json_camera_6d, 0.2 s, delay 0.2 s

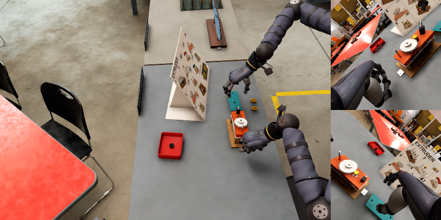R 329 -79 1413, 7 71 70, -99 16 -6, 63, tips 15 8 125, 24 86 126, 6 85 125, -10 40 64, -22 39 59. L 349 161 1254, 7 71 70, 96 14 -24, 3, tips 18 -33 106, 20 -59 108, 7 -44 68, -10 -40 61, -21 -40 55. Base. Camera 1923, -7 -71 -70
{"right": {"position": [0.329, -0.079, 1.413], "rotation": [0.154, 0.683, -0.714, -0.986, 0.156, -0.064], "gripper": 0.063, "thumb": [0.015, 0.008, 0.125], "index": [0.024, 0.086, 0.126], "middle": [0.006, 0.085, 0.125], "ring": [-0.010, 0.040, 0.064], "little": [-0.022, 0.039, 0.059]}, "left": {"position": [0.349, 0.161, 1.254], "rotation": [0.262, -0.694, 0.670, 0.962, 0.136, -0.236], "gripper": 0.003, "thumb": [0.018, -0.033, 0.106], "index": [0.020, -0.059, 0.108], "middle": [0.007, -0.044, 0.068], "ring": [-0.010, -0.040, 0.061], "little": [-0.021, -0.040, 0.055]}, "base": [0.000, 0.000, 0.000]}

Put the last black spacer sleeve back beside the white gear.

{"right": {"position": [0.336, -0.075, 1.498], "rotation": [0.016, 0.696, -0.718, -0.997, 0.061, 0.037], "gripper": 0.063, "thumb": [0.015, 0.007, 0.125], "index": [0.023, 0.086, 0.126], "middle": [0.006, 0.086, 0.125], "ring": [-0.010, 0.040, 0.066], "little": [-0.021, 0.039, 0.059]}, "left": {"position": [0.331, 0.080, 1.248], "rotation": [0.264, -0.693, 0.671, 0.962, 0.135, -0.239], "gripper": 0.000, "thumb": [0.018, -0.040, 0.103], "index": [0.020, -0.051, 0.104], "middle": [0.007, -0.044, 0.064], "ring": [-0.010, -0.041, 0.057], "little": [-0.021, -0.041, 0.052]}, "base": [0.000, 0.000, 0.000]}
